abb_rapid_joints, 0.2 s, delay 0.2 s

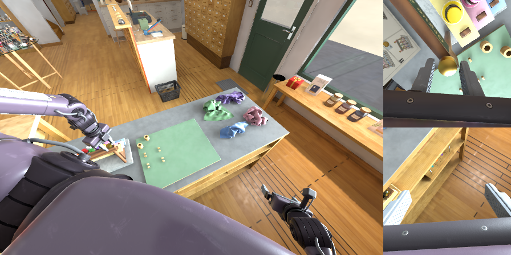R joints -46 19 7 135 -13 -49 28, 370 -259 233, 64 0 -77, 1 -100 0, 110. L joints 12 115 -61 106 -39 12 -166, 245 568 246, 0 0 -100, 99 15 0, 37. Torso joints 931. Base. Camera 120 33 835, 56 25 -79, 41 -91 0
T_ROB_R: MoveAbsJ [-45.5,18.8,6.9,135.4,-12.7,-48.9,27.6], vmax, fine, tool0;
T_ROB_R: g_MoveTo 110.0;
T_ROB_L: MoveAbsJ [12.0,114.8,-60.7,106.3,-38.9,12.0,-165.8], vmax, fine, tool0;
T_ROB_L: g_MoveTo 36.9;
Set_torso [931.4];
Set_base [0.0,0.0,0.0];

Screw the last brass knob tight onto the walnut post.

T_ROB_L: MoveAbsJ [13.6,120.2,-60.7,109.4,-39.6,15.0,-165.3], vmax, fine, tool0;
T_ROB_L: g_MoveTo 59.9;
